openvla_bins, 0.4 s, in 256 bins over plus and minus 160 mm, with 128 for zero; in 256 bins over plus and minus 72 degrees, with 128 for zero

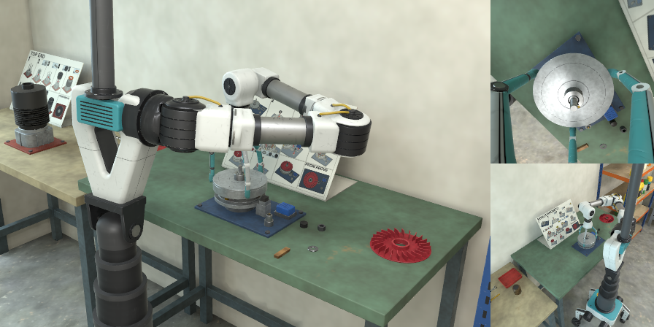R -17 54 1729, -1 93 38, 97 10 -24, 155, tips 0 -82 199, 73 43 200, -73 44 200. Base. Camera 791, 1 -92 -38

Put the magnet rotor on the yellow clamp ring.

128 92 114 128 128 128 249 128 121 128 134 131 128 123 130 128 128 128 128
